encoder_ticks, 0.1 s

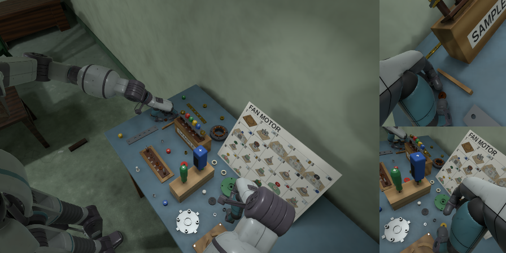R joints 24 53 -4 108 78 -91 -10, 535 -384 227, -30 7 -95, 76 62 -20, 15, tips 24 33 133, 26 83 135, 8 54 93. L joints 39 52 -58 105 32 -46 34, 619 222 -1, 3 -1 -100, -93 37 -3, 11, tips 24 -36 133, 26 -80 135, 9 -54 93. Torso joints 562. Base. Camera 286 -554 999, 32 53 -79, 84 -55 -2
2324,2649,1998,3281,2936,1009,1933,15,24,33,133,26,83,135,8,54,93,2492,2644,1389,3239,2418,1523,2431,11,24,-36,133,26,-80,135,9,-54,93,562,0,0,2048

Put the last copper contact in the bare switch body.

2325,2649,1998,3281,2936,1009,1933,15,24,32,133,26,83,135,9,54,93,2493,2643,1388,3238,2417,1523,2431,10,24,-38,133,26,-79,135,9,-54,93,562,0,0,2048
